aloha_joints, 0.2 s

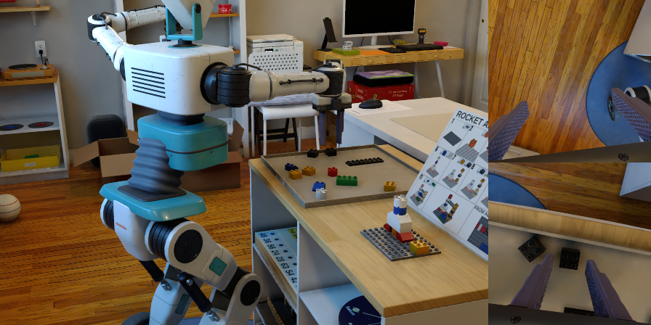R joints 86 15 -89 56 -93 88 156, 593 -122 57, 0 0 -100, 90 -43 0, 50. L joints -9 110 17 93 111 -96 9, 383 503 238, 0 0 -100, 0 -100 0, 128. Torso joints 243. Base. Camera -940 -1389 640, 63 71 -32, 74 -67 -3
[-0.150, 1.924, 0.298, 1.623, 1.929, -1.682, 0.155, 1.00, 1.505, 0.266, -1.555, 0.979, -1.620, 1.535, 2.724, 0.39, 0.243, 0.000, 0.000, 0.000]

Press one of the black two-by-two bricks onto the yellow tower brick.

[-0.150, 1.924, 0.298, 1.623, 1.929, -1.682, 0.155, 1.00, 1.471, 0.264, -1.566, 0.970, -1.636, 1.500, 2.718, 0.39, 0.243, 0.000, 0.000, 0.000]
